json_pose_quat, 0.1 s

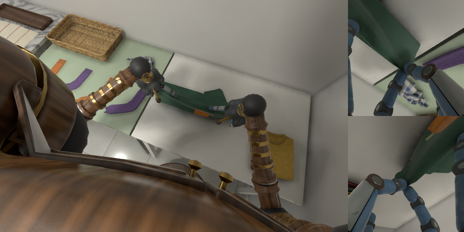R 527 -135 145, 32 -1 -95, 95 0 32, 0, tips 0 -12 175, 123 0 175, 0 7 173, -116 0 177. L 526 305 148, 32 0 -95, -95 0 -32, 0, tips 0 9 180, 116 0 177, 0 -10 179, -115 0 177. Base. Camera 89 23 916, 38 15 -91, 37 -93 0
{"right": {"position": [0.527, -0.135, 0.145], "rotation": [0.117, 0.697, 0.699, 0.110], "gripper": 0.000, "thumb": [0.000, -0.012, 0.175], "index": [0.123, 0.000, 0.175], "middle": [0.000, 0.007, 0.173], "ring": [-0.116, 0.000, 0.177]}, "left": {"position": [0.526, 0.305, 0.148], "rotation": [0.114, -0.699, 0.697, -0.113], "gripper": 0.000, "thumb": [0.000, 0.009, 0.180], "index": [0.116, 0.000, 0.177], "middle": [0.000, -0.010, 0.179], "ring": [-0.115, 0.000, 0.177]}, "base": [0.000, 0.000, 0.000]}

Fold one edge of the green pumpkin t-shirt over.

{"right": {"position": [0.510, -0.134, 0.128], "rotation": [0.109, 0.698, 0.700, 0.103], "thumb": [0.000, 0.004, 0.165], "index": [0.129, 0.000, 0.170], "middle": [0.000, -0.014, 0.158]}, "left": {"position": [0.509, 0.306, 0.130], "rotation": [0.108, -0.699, 0.698, -0.107], "thumb": [0.000, -0.018, 0.162], "middle": [0.000, 0.025, 0.153], "ring": [-0.116, 0.000, 0.177]}}
